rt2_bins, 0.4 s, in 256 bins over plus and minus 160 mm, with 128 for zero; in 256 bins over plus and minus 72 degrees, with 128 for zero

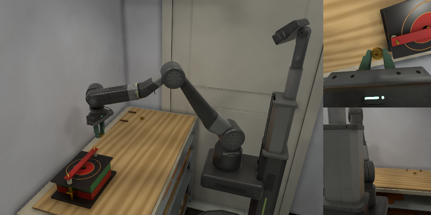R 677 206 203, 0 0 -100, 18 98 0, 27. Base. Camera 23 1191 896, 29 -86 -43, -95 -32 0

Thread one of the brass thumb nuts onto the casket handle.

0 128 172 117 128 128 159 254 128 128 128
